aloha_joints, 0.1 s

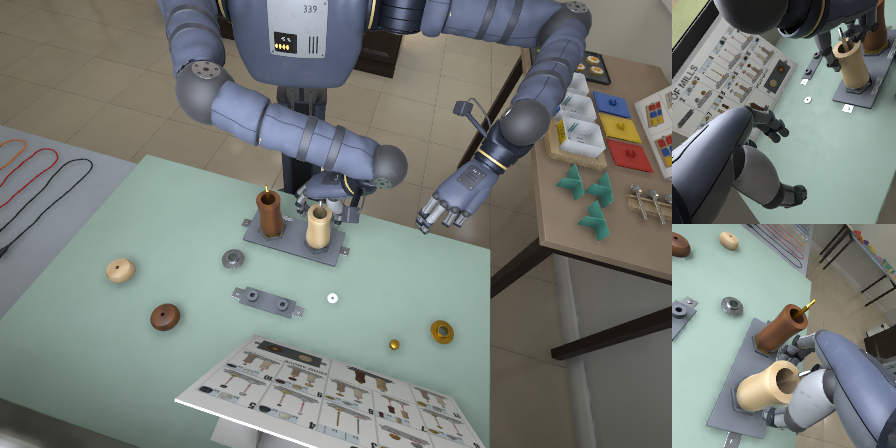R joints 85 -13 -101 64 99 -116 -166, 438 62 127, 0 -1 -100, -42 -91 1, 58, tips 15 10 124, 24 83 125, 6 83 125, -10 40 66, -22 39 59. L joints 102 79 -108 114 102 -49 -21, 472 298 193, 0 0 -100, -64 77 0, 66, tips 15 -6 124, 24 -87 125, 7 -87 126, -10 -40 66, -21 -39 60. Torso joints 770. Base. Camera 847 41 711, -55 8 -83, 1 100 9
[1.786, 1.378, -1.881, 1.986, 1.787, -0.850, -0.372, 0.68, 0.015, -0.006, 0.124, 0.024, -0.087, 0.125, 0.007, -0.087, 0.126, -0.010, -0.040, 0.066, -0.021, -0.039, 0.060, 1.488, -0.234, -1.761, 1.118, 1.721, -2.016, -2.896, 0.61, 0.015, 0.010, 0.124, 0.024, 0.083, 0.125, 0.006, 0.083, 0.125, -0.010, 0.040, 0.066, -0.022, 0.039, 0.059, 0.770, 0.000, 0.000, 0.000]

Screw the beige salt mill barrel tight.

[1.786, 1.377, -1.881, 1.985, 1.787, -0.850, -0.371, 0.68, 0.016, -0.006, 0.124, 0.024, -0.087, 0.125, 0.007, -0.087, 0.126, -0.010, -0.040, 0.066, -0.021, -0.039, 0.059, 1.488, -0.229, -1.759, 1.121, 1.722, -2.013, -2.892, 0.50, 0.015, 0.016, 0.124, 0.024, 0.078, 0.125, 0.006, 0.078, 0.125, -0.010, 0.040, 0.066, -0.021, 0.039, 0.059, 0.770, 0.000, 0.000, 0.000]
